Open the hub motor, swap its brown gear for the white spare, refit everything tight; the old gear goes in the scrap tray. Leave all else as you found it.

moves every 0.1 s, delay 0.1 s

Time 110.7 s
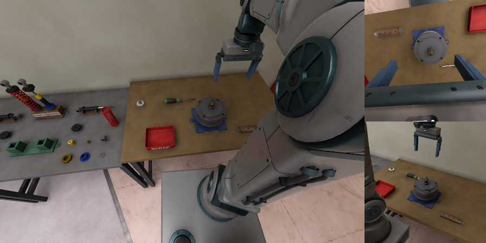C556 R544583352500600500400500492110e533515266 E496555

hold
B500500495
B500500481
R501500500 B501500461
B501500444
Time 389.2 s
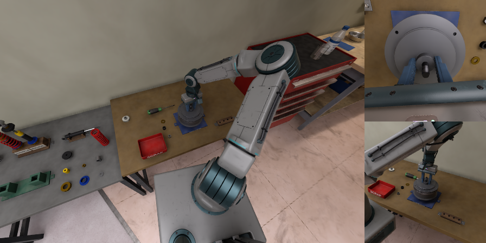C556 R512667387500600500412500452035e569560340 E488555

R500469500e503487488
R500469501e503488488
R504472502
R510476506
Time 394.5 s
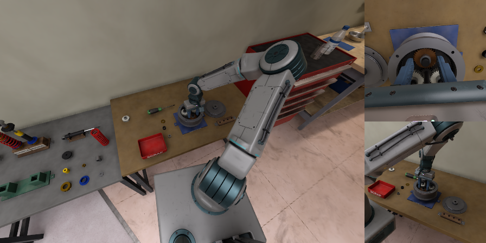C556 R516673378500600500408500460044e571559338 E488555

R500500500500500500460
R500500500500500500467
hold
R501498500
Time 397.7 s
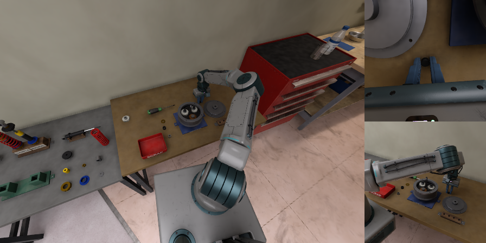C556 R532696427500600500408500460032e566597357 E488555

R502502500
R501498500
R501490500
R500477498
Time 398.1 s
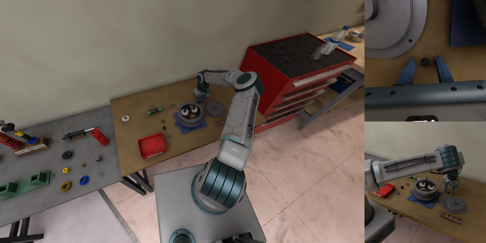C556 R532696427500600500408500460038e566597357 E488555

R498464494e507476492
R496456487e509467488
R493453481e509462485
R491454474e509460482
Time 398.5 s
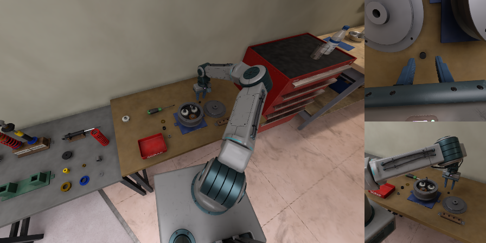C556 R531681423500600500408500460038e569588354 E488555

R489456470e508461480
R489460466e507461478
R487463463e505462476
R486467460e504464475
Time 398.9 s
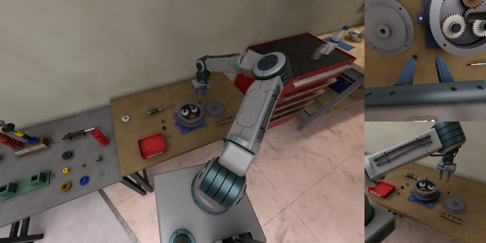C556 R526664410500600500408500460038e572571345 E488555

R485472457e503466475
R485479455e501469476
R484488453e500473478
R484503456e498482485
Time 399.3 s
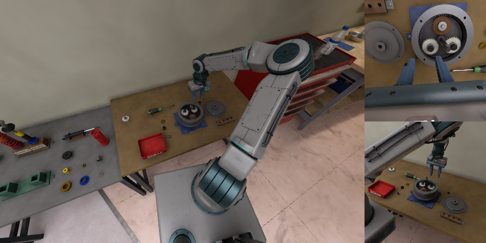C556 R521653392500600500408500460038e573557335 E488555

R487519464e497494496
R491532476e497505506
R496539487e497514514
R498538494e497517517
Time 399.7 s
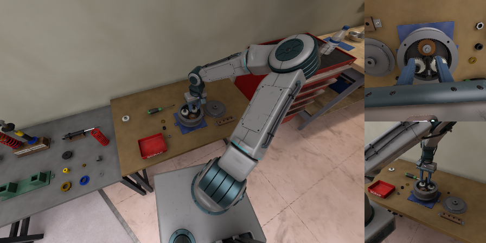C556 R516662379500600500408500460038e572553332 E488555

R499532498e498516516
R500524499e498513512
R500516500
R500509500
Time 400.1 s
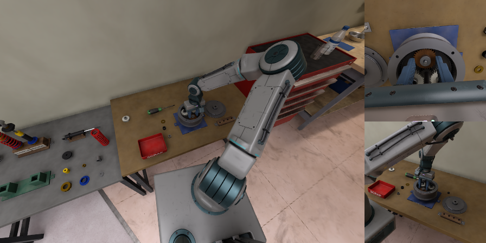C556 R516674378500600500408500460038e571559338 E488555

hold
hold
hold
R500500500500500500462
hold
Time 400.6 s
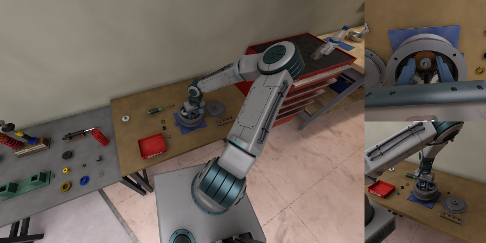C556 R516676378500600500408500460038e571560340 E488555

hold
hold
R500495500
R500488500
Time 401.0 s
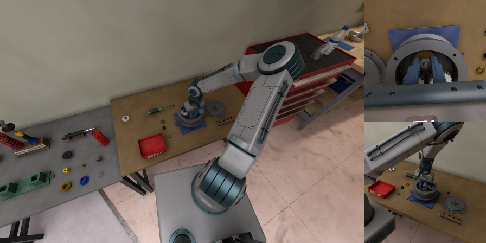C556 R516676378500600500408500460021e571560340 E488555

R500481500
R500476500
R495477497e500489490
R486483491
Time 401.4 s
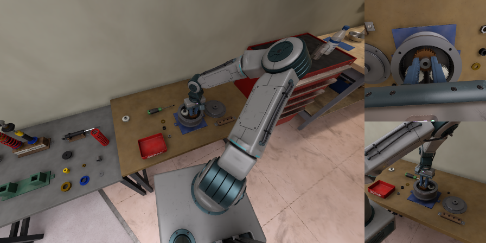C556 R516668378500600500408500460021e571556336 E488555

R475490483
R463494476
R456498471e473492508
R455502469e470495511
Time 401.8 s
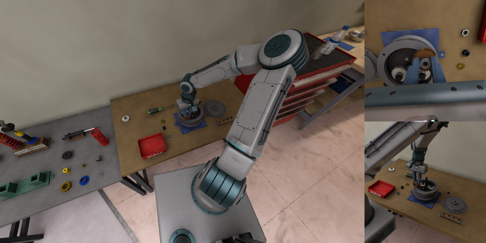C556 R504664370500600500408500460021e565551335 E488555

R455505469e467497512
R454506468e463498512
R454507468499500500500e461501512
R455509469e459503513
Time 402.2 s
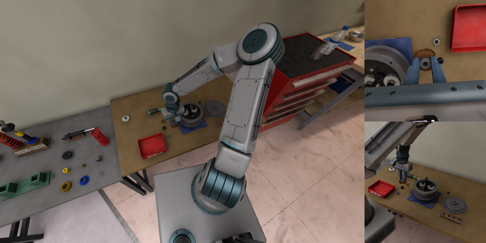C556 R485666357500600500408500460021e551549340 E488555

R456511469e457506513
R456514469e455508512
R458516471e455512511
R462518474e457514510
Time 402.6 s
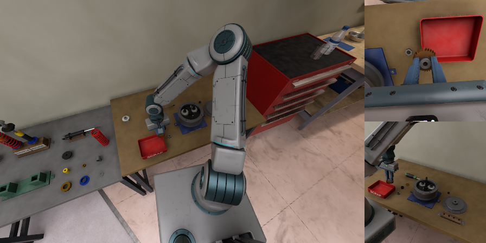C556 R467671344500600500408500460021e533552345 E488555

R470520479
R479521485500500500500
R487519491
R494515496
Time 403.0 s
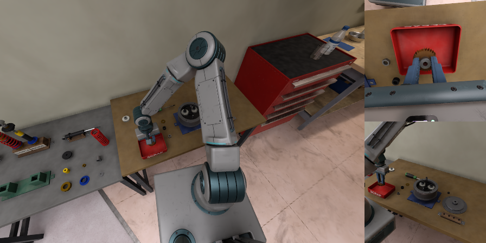C556 R456679336500600500408500460021e517558348 E488555

R499509499
hold
R500500500
hold
hold
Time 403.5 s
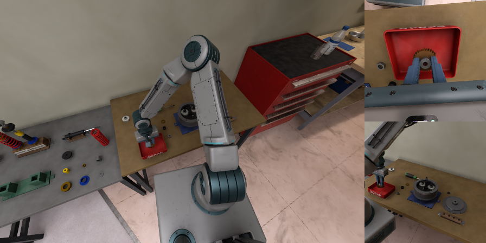C556 R455683336500600500408500460021e513560350 E488555

R501506500
R502514501
R502519501e495515507
R502520501
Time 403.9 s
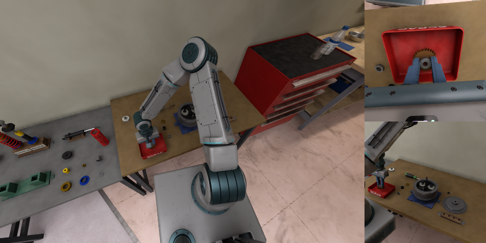C556 R455687336500600500408500460021e512562350 E488555

R501516501
R501511501
hold
R501502500
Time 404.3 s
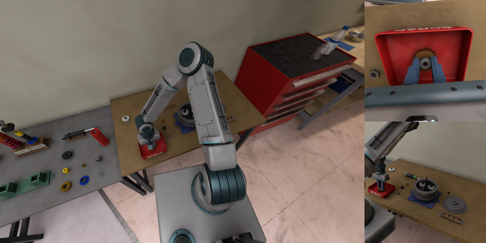C556 R455692336500600500408500460021e510567353 E488555

hold
hold
R500501500500500500525
hold
hold
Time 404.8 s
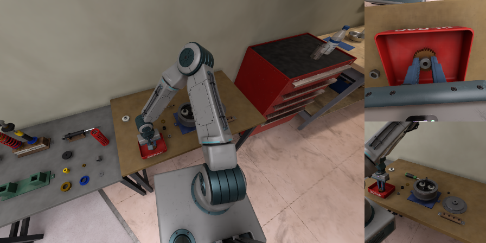C556 R455692337500600500408500460022e510567353 E488555

hold
R500495500
R500488500
R498483502
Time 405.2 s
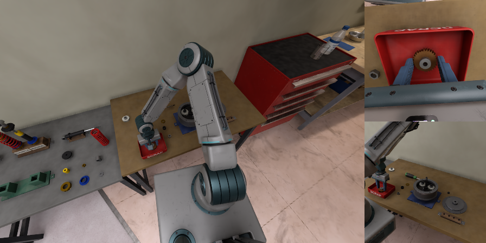C556 R455692336500600500408500460046e510567352 E488555

R494481505
R486484514
R475488525e499508505
R466492534e493518509
